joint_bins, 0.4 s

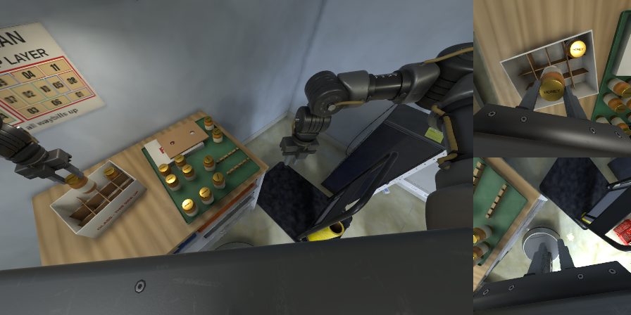R joints 98 37 -107 122 -76 -1 -6, 440 -239 222, 0 0 -100, 0 -100 0, 22. L joints 107 71 -122 90 -74 6 -49, 443 579 208, 0 -1 -100, 38 -92 1, 45. Torso joints 822. Base. Head -5 55. Camera 122 -5 727, 57 -5 -82, -8 -100 0

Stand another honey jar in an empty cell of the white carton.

128 128 128 128 128 128 128 51 127 131 127 95 127 135 96 78 128 128 128 128 128 128
